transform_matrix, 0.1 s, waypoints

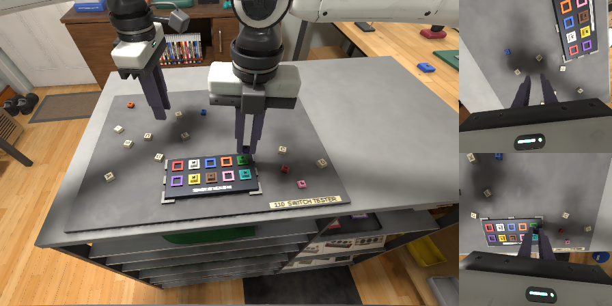R 419 -35 85, 0 1 -100, -7 -100 -1, 15. L 531 159 87, -1 0 -100, -100 9 0, 26. Base. Head 0 52. Camera 145 0 411, 62 0 -79, 0 -100 0
right matrix: 0.997 -0.072 -0.003 0.419 -0.072 -0.997 0.005 -0.035 -0.003 -0.005 -1.000 0.085; gripper: 0.015
left matrix: -0.086 -0.996 -0.005 0.531 -0.996 0.086 -0.004 0.159 0.005 0.005 -1.000 0.087; gripper: 0.026
base: 0.000 0.000 0.000
head: 0.000 0.906

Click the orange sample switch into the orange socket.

right matrix: 0.999 0.048 -0.011 0.383 0.049 -0.999 0.013 0.066 -0.011 -0.014 -1.000 0.085; gripper: 0.012
left matrix: -0.093 -0.996 0.002 0.599 -0.996 0.093 -0.001 0.248 0.000 -0.002 -1.000 0.085
head: -0.009 0.902
